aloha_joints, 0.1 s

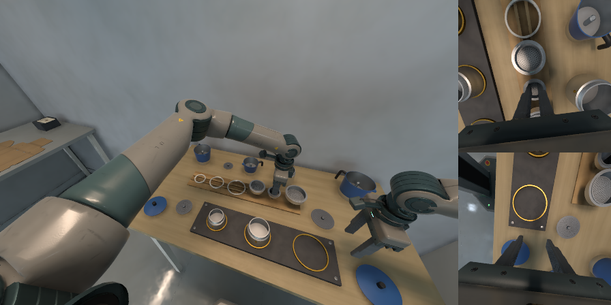R joints 109 61 -123 134 -95 72 -15, 434 -308 112, 0 0 -100, 100 -5 0, 63. L joints 93 3 -111 81 -83 70 -17, 611 -66 56, 0 0 -100, 100 -5 0, 16. Torso joints 755. Base. Camera 139 20 641, 75 21 -63, 26 -96 0
[1.626, 0.060, -1.945, 1.422, -1.457, 1.216, -0.292, 0.13, 1.898, 1.058, -2.139, 2.341, -1.658, 1.260, -0.266, 0.49, 0.755, 0.000, 0.000, 0.000]

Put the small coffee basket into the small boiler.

[1.626, 0.059, -1.944, 1.420, -1.456, 1.217, -0.293, 0.15, 1.898, 1.059, -2.138, 2.342, -1.657, 1.259, -0.267, 0.30, 0.755, 0.000, 0.000, 0.000]
